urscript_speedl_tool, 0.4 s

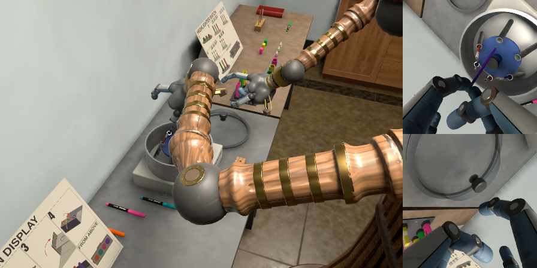R 169 875 1247, -60 71 37, -60 -71 37, 47, tips 0 31 133, 34 0 179, 0 97 179, -34 0 179. L -60 745 977, -27 84 48, 82 46 -34, 47, tips 0 -31 133, 11 0 178, 0 -97 179, -10 0 177. Base. Camera 1829, 1 65 76, 100 -2 0

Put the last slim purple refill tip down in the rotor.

speedl(in_tool([-0.001, 0.000, 0.000, 0.00, 0.00, 0.00]), a=5) # right
rq_move(193) # right
set_thumb([0.000, 0.000, 0.000]) # right
set_index([0.000, 0.000, 0.000]) # right
set_middle([0.000, 0.000, 0.000]) # right
set_ring([0.000, 0.000, 0.000]) # right
speedl(in_tool([-0.002, 0.005, 0.008, 0.00, 0.01, 0.00]), a=5) # left
rq_move(194) # left
set_thumb([0.000, 0.000, 0.000]) # left
set_index([0.000, 0.000, 0.000]) # left
set_middle([0.000, 0.000, 0.000]) # left
set_ring([0.000, 0.000, 0.000]) # left
set_base([0.000, 0.000, 0.000])
